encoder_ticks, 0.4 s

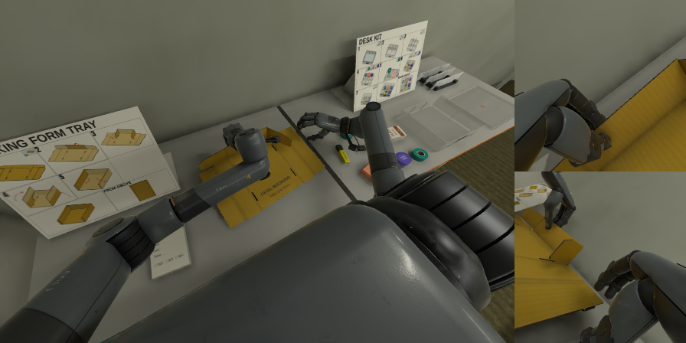R joints -1 35 31 75 106 -79 -84, 499 -465 49, 46 45 -76, 55 54 64, 52, tips 17 13 123, 27 81 125, 6 81 124, -16 81 121. L joints 50 1 -74 79 -4 -85 87, 543 -180 87, 24 2 -97, -97 0 -24, 0, tips 18 -41 122, 24 -54 125, 6 -53 124, -13 -52 120. Torso joints 726. Base. Head -28 58. Camera 111 -32 617, 47 -25 -85, -47 -88 0
2041,2449,2398,2906,3256,1149,1098,52,17,13,123,27,81,125,6,81,124,-16,81,121,2614,2059,1206,2951,2002,1086,3035,0,18,-41,122,24,-54,125,6,-53,124,-13,-52,120,726,0,0,2048,1729,2707

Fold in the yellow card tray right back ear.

2057,2450,2387,2890,3251,1145,1091,52,17,13,123,26,81,125,6,81,124,-16,81,121,2614,2059,1205,2950,2001,1086,3036,0,24,-73,104,22,-30,112,6,-45,119,-13,-47,118,726,0,0,2048,1729,2707
